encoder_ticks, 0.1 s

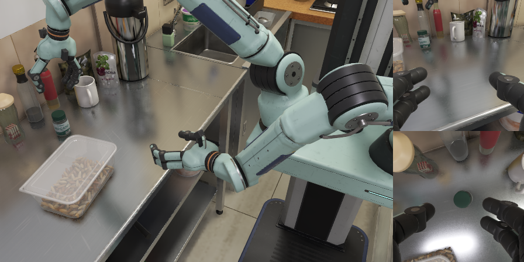R joints 28 28 -61 82 16 56 91, 279 -874 200, 10 -29 -95, -94 28 -19, 68, tips 0 -46 177, 15 44 178, -15 45 178. L joints -43 77 11 101 103 54 -101, 248 -473 81, -30 -92 -24, -95 31 0, 89, tips 0 56 177, 15 -55 178, -15 -55 178. Torso joints 529. Camera 954 -29 811, -69 -35 -63, -45 89 0
2361,2363,1349,2979,2230,2684,3082,68,0,-46,177,15,44,178,-15,45,178,1553,2927,2174,3201,3221,2667,896,89,0,56,177,15,-55,178,-15,-55,178,529

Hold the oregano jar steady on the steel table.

2356,2361,1344,2980,2226,2685,3086,68,0,-46,177,15,44,179,-15,45,179,1553,2927,2174,3202,3222,2666,896,90,0,57,177,15,-55,178,-15,-55,178,529
